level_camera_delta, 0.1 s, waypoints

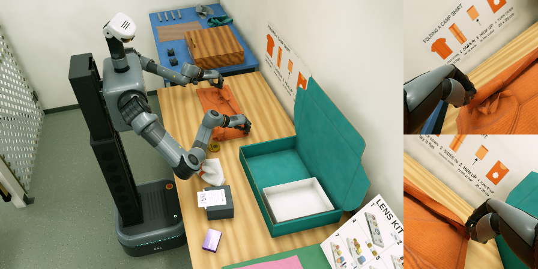R 146 1174 1265, 39 91 11, 88 -41 25, 0, tips 17 44 121, 24 57 125, 6 56 124, -13 52 121. L 31 1142 1598, 35 93 7, -91 36 -21, 0, tips 16 -49 120, 24 -54 124, 6 -53 124, -13 -49 121. Base. Camera 1214, -4 69 72, 100 6 0

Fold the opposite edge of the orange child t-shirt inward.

Rt503522489i499483493m500494497r500500500 L498500500500500500500t505482491i499516493m500507497r500499500 B500500500
